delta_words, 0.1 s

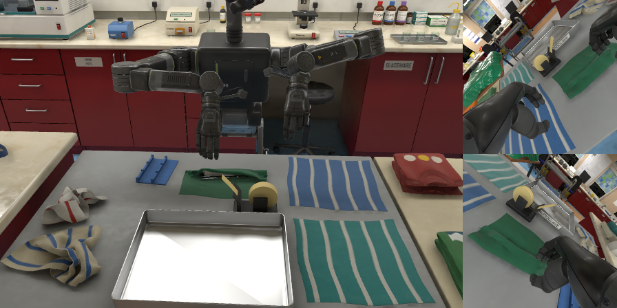R -56 642 1107, 0 100 0, -5 0 -100, 34, tips 15 22 124, 21 71 125, 4 71 126, -13 72 122, -27 74 110. L 186 584 1129, 0 100 0, 19 0 98, 34, tips 15 -22 124, 24 -71 126, 6 -71 125, -10 -40 66, -21 -39 59. Base. Camera 1520, 0 51 86, 100 0 0

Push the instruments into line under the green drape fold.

R right 5 tipnear 2 close 2t500501500i500499500m500499500r500499500l500500500 L right 0 open 1t500500500i500501500m500500500r500500500l500500500 B500500500
